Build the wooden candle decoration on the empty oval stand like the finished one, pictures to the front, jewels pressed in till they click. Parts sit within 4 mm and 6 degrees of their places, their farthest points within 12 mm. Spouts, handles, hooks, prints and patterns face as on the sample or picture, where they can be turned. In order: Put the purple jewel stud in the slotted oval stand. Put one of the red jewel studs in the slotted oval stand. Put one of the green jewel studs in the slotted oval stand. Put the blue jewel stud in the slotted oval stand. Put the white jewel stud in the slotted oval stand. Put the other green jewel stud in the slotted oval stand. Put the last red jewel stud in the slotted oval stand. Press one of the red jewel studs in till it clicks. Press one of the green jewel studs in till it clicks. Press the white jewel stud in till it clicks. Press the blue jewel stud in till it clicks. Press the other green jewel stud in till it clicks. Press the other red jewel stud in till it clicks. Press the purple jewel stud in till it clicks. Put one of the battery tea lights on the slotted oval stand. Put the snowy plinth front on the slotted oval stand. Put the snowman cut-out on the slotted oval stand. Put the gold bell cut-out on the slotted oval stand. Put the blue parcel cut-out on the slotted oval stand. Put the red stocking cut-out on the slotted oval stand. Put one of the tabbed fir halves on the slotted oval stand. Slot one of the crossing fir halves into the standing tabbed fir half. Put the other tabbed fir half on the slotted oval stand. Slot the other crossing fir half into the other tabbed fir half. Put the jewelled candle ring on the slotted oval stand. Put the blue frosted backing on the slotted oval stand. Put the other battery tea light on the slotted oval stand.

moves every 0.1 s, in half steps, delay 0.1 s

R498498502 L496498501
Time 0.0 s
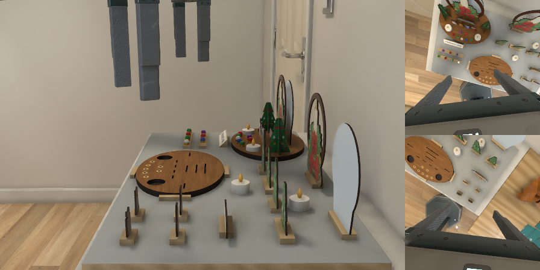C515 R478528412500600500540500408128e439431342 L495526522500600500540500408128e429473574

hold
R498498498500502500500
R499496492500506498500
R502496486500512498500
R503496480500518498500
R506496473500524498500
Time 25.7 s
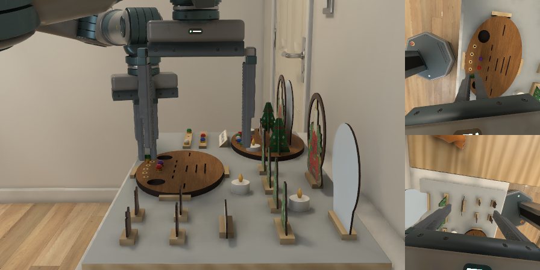C515 R499548411500600500400500503128e455495341 L472575479500600500597500523013e434507555

L493518489
hold
hold
hold
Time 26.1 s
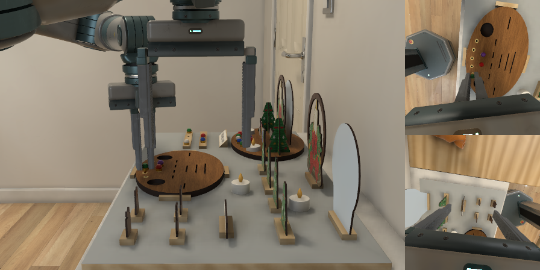C515 R499548412500600500400500503128e455495341 L471578477500600500597500523013e434508554

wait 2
L498504500
L498510500
L498514500
L498514500
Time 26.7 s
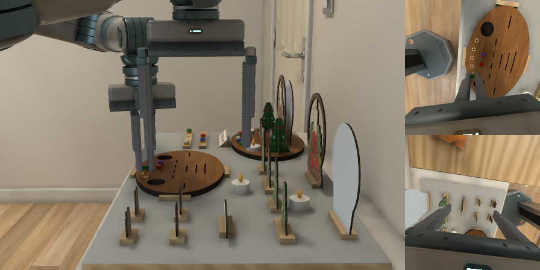C515 R499548412499600500400499503128e455495341 L471579477500600500597500523013e434509554

L498514502
L498512502
L498510502
hold
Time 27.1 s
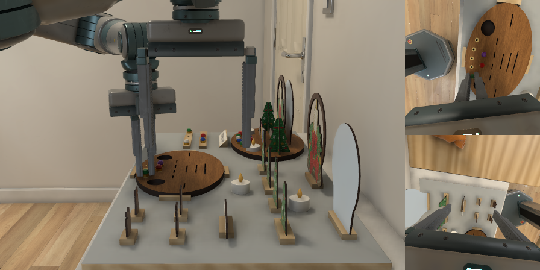C515 R499548412500600500400500503128e455495341 L471581477500600500597500523013e434510553

hold
L498502500500500500510
L498502500500500500506
L498498500
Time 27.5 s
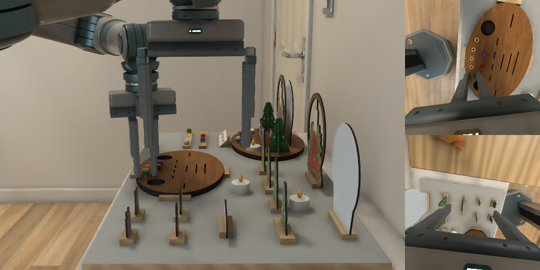C515 R499548412499600500400499503128e455495341 L471582477500600500597500523018e434511553

L498488502
L497476506500500500505
L505462523
L516452545
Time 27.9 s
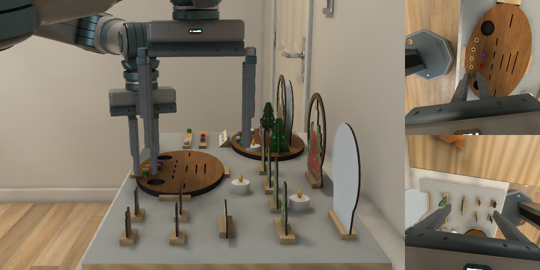C515 R499548412500600500400500503128e455495341 L472579478500600500597500523024e434509554

L530454577
L541464604
L548478623
L555486632
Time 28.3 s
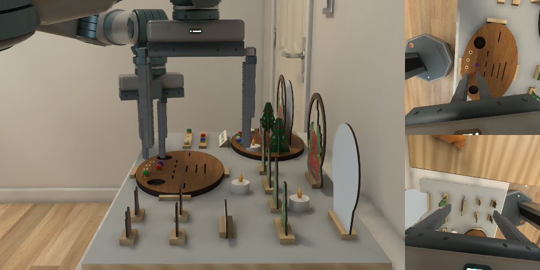C515 R499548412500600500400500503128e455495341 L477574491500600500597500523024e432505563

L555494634
L554498636
L554500638
L556500639500500498500
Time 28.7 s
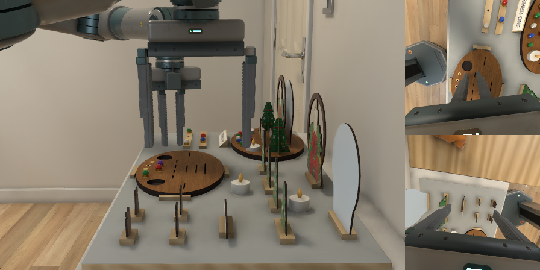C515 R499548412500600500400500503128e455495340 L486573511499600500597501523024e428502573

L556500639
L554502638
L553506634
L550514628
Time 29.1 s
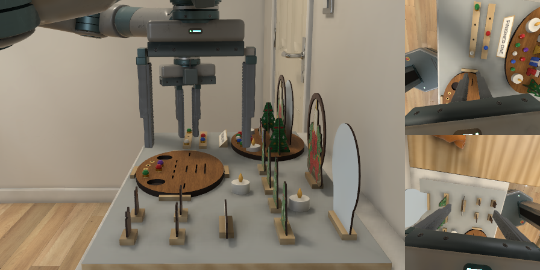C515 R499548412500600500400500503128e455495340 L496574534500600500597500523024e425501581

L542528609
L533538587
L521542557
L512536534
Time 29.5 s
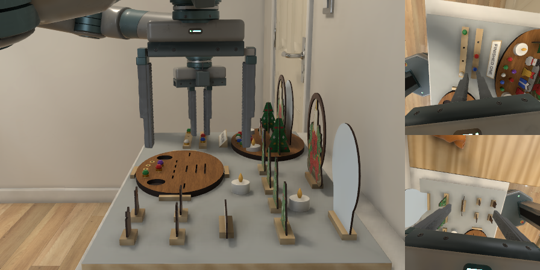C515 R499548412500600500400500503128e455495340 L501580547500600499597500523024e423502582

L504524515
hold
hold
hold
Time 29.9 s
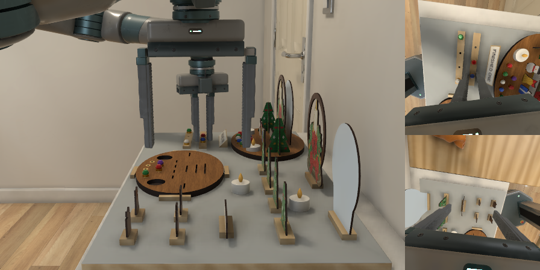C515 R499548412500600500400500503128e455495340 L502582548500600500597500523024e423504582

hold
L498498502500500500476
hold
hold
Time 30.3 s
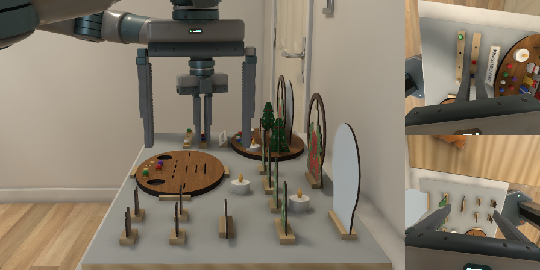C515 R499548412499600500400499503128e455495340 L502582548500600500597500523013e423504582

L496498499
hold
L496490499
L496480499
L495464495
L490450487
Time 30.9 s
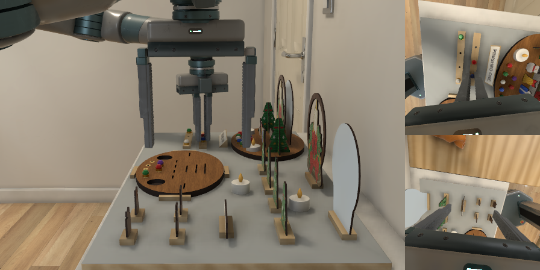C515 R499548412499600500400499503128e455495340 L501580548500600500597500523013e423503582

L477444459
L463446429
L449458400e508496489
L439472383
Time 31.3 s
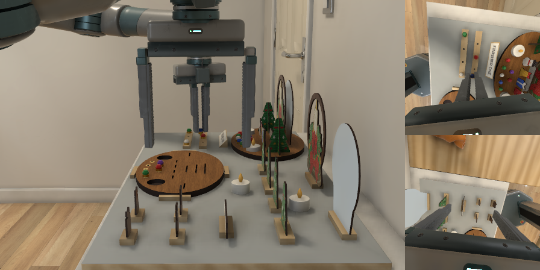C515 R499548412499600500400499503128e455495340 L498573541500600500597500523013e423500583

L436482374
L433490370
L433494368
L431496368
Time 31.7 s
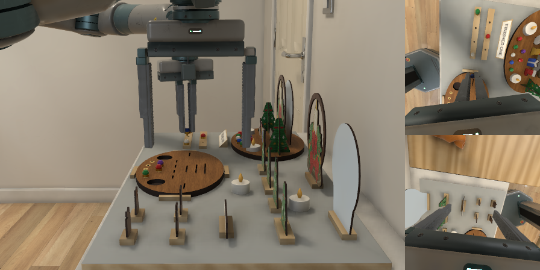C515 R499548412499600500400499503128e455495340 L489571523501600500597499523013e426501579

L431496368
L433496370
L434502372
L438508377
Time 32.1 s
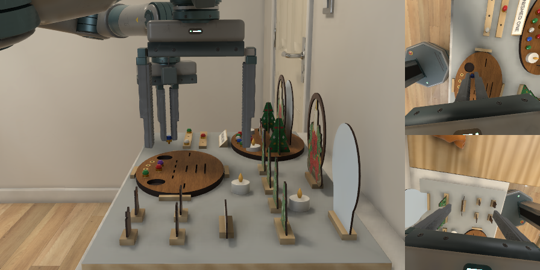C515 R499548412499600500400499503128e455495340 L479570502500600500597500523013e430503570

L444522394
L453532413
L467536443
L480534467
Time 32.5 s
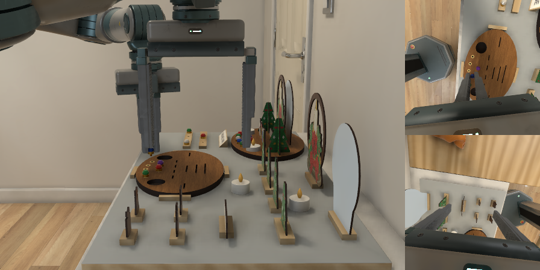C515 R499548411499600500400499503128e455495341 L471574486500600500597500523013e432506561

hold
L495512495
hold
hold
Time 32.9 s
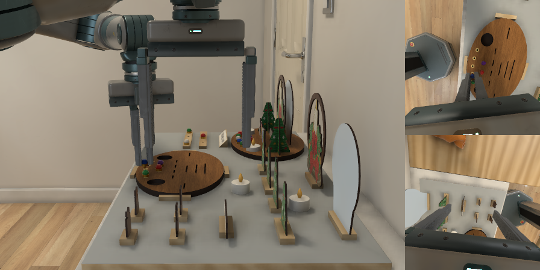C515 R499548412500600500400500503128e455495341 L470578484500600500597500523013e432508560

hold
L498504500
L498510500
L498514500
L498514502
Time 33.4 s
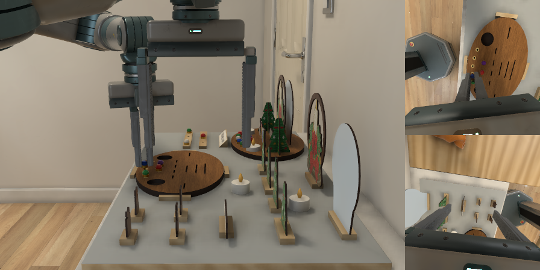C515 R499548412500600500400500503128e455495341 L470579483500600500597500523013e432509560

L498514502
L498512502
hold
L498504502
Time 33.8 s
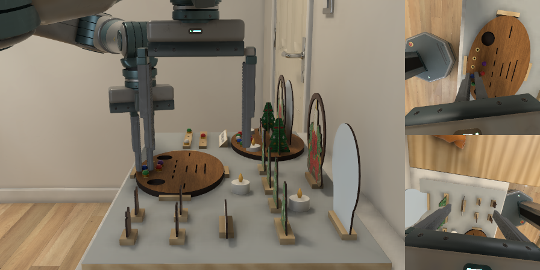C515 R499548412500600500400500503128e455495341 L470581483500600500597500523013e432510559

hold
hold
L498502502500500500510
L498502502500500500506
hold
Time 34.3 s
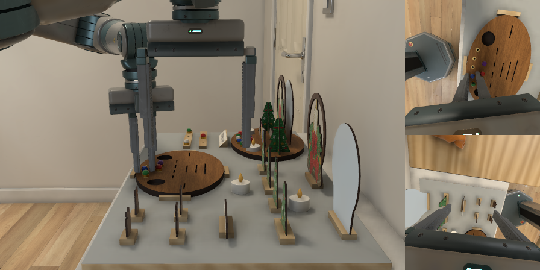C515 R499548412499600500400499503128e455495341 L470581484500600500597500523020e432510560

hold
L496492499
L496484499
L501472510
L508458529
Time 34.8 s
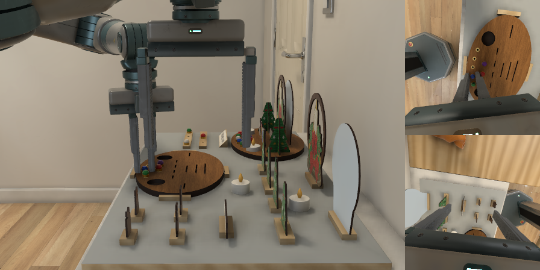C515 R499548412500600500400500503128e455495341 L470581483500600500597500523019e432510560

L518454559500500500505
L528458591
L535470614
L541482629
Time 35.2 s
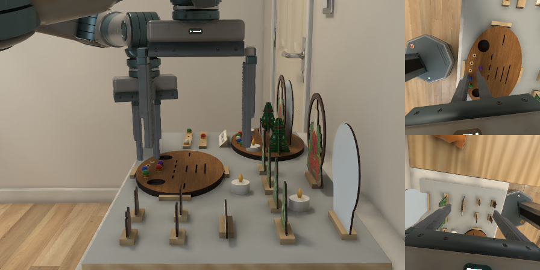C515 R499548412500600500400500503128e455495341 L474574494500600500597500523024e430505568

L543490635
L542498637
L544500637
L544502637
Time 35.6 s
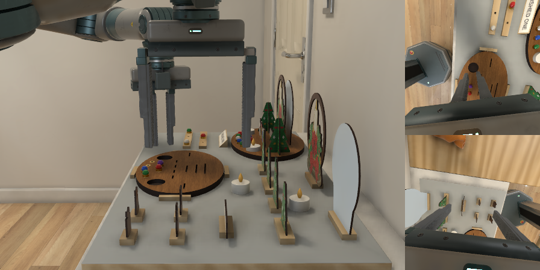C515 R499548412500600500400500503128e455495340 L480573512500600500597500523024e425503579

L545506635
L541512629
L537522616
L529534597
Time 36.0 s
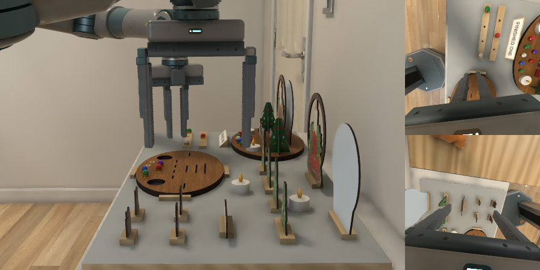C515 R499548412500600500400500503128e455495340 L487575532500600500597501523024e420502587

L521542569
L513542542
L505532521
hold
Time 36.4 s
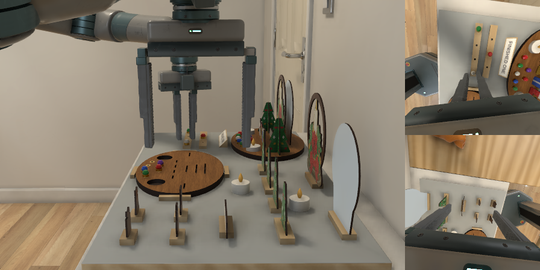C515 R499548412500600500400500503128e455495340 L491581542499600500597501523024e419505588

hold
hold
hold
L496498501500500498476
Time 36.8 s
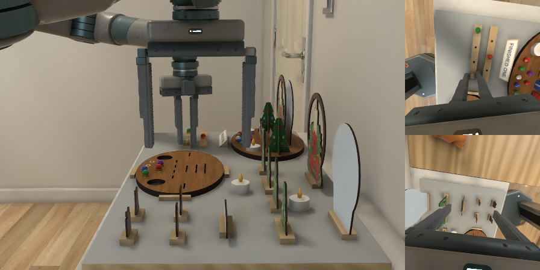C515 R499548412499600500400499503128e455495340 L491582543500600500597500523024e419505588

hold
hold
hold
hold
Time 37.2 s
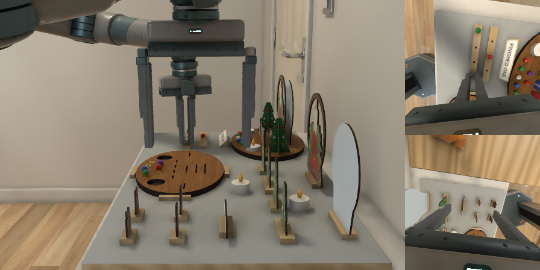C515 R499548412499600500400499503128e455495340 L491582543501600500597499523013e418505588

L498490500
L498478500
L495458491
L489444478
L475442444
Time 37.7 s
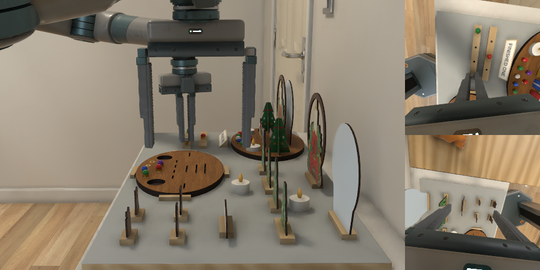C515 R499548412499600500400499503128e455495340 L491579543501600500597499523013e419503589

L460448410
L449462380500500502500
L442474363
L438486357
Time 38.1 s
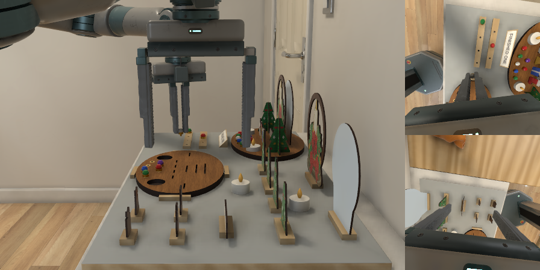C515 R499548412499600500400499503128e455495340 L485572529501600500597499523013e422501585

L437492352
L439498355
L440506359
L446518374
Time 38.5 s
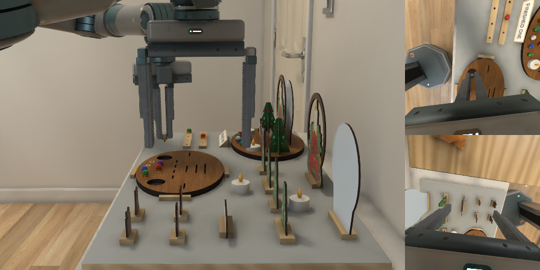C515 R499548412499600500400499503128e455495340 L477571507500600500597500523013e427502575

L455530395
L467536427
L480536457
L489526480
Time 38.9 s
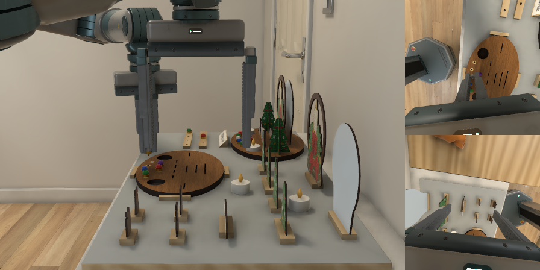C515 R499548411499600500400499503128e455495341 L470575492500600500597500523013e430506566

hold
hold
hold
hold
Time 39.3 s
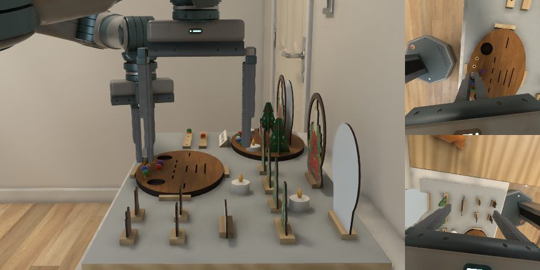C515 R499548412500600500400500503128e455495341 L470578490500600500597500523013e430508566

L498504502
L498508502
L498514502
L498514500
L498514500
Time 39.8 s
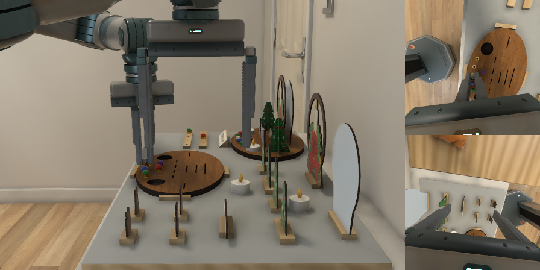C515 R499548412500600500400500503128e455495341 L470579490500600500597500523013e430509565

L498512500
hold
L498504502
hold
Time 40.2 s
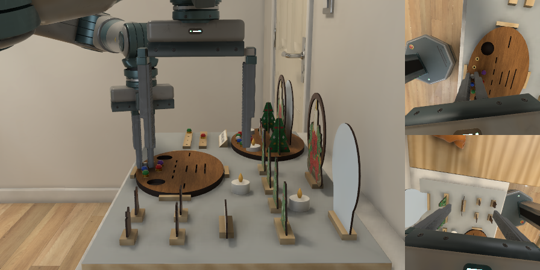C515 R499548412500600500400500503128e455495341 L470581490500600500597500523013e430509565

hold
L498502502500500500510
L498502502500500498506
hold
hold
